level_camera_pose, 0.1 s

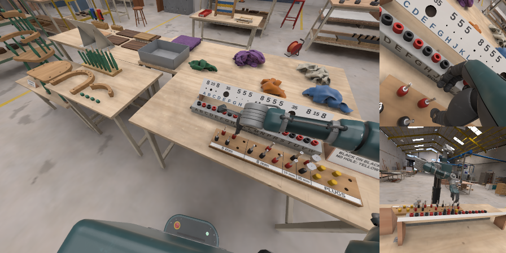R 228 502 377, 0 100 0, 43 0 90, 37, tips 15 21 124, 23 73 125, 6 73 125, -10 40 66, -21 39 59. Base. Camera 613, 0 79 61, 100 0 0
R557626344500600500543500590037t500500500i500500500m500500500r500500500l500500500 B500500500

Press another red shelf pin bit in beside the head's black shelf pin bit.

R557630345500600500543500590029t500505500i500496500m500496500l500500499
